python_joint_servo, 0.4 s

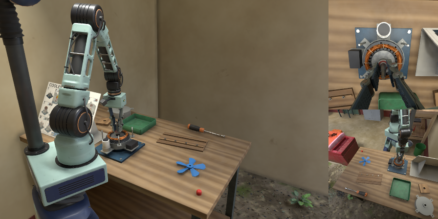R joints -35 22 10 124 -6 35 10, 312 270 124, 0 0 -100, -64 77 0, 21. Torso joints 392. Base. Camera -184 -870 742, 52 76 -39, 82 -57 0
arm.servo_j([-0.607, 0.376, 0.178, 2.160, -0.113, 0.610, 0.166])
arm.gripper.move(0.021)
torso.move(0.392)
base.move(0.000, 0.000, 0.000)

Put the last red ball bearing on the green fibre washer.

arm.servo_j([-0.605, 0.368, 0.179, 2.166, -0.111, 0.613, 0.164])
arm.gripper.move(0.040)
